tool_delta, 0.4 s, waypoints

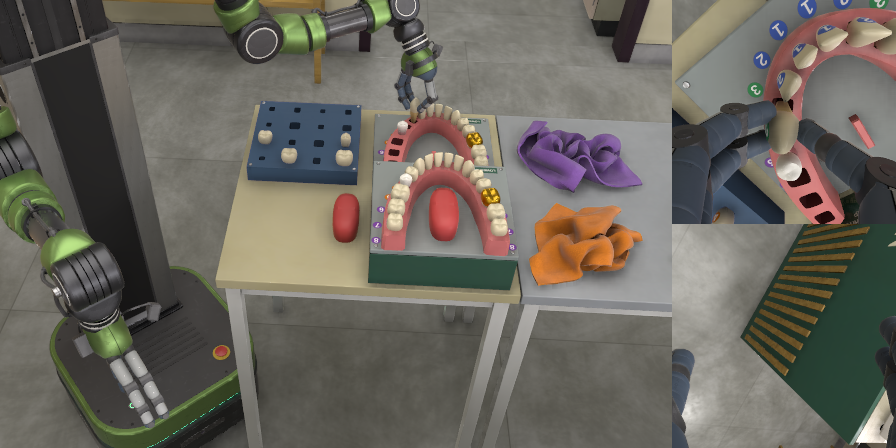R -290 990 610, 33 85 -41, 53 -53 -67, 126, tips 0 -75 146, 12 74 147, -12 74 147. L 198 1062 1457, 1 100 0, 71 -1 -70, 13, tips 0 16 145, 12 -14 146, -12 -14 146. Base. Camera 1153, 1 71 70, 100 -1 0

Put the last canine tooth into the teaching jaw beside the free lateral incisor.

R500500500500500500500 L499500502500500501487t500486494i500513495m500511496 B500500500
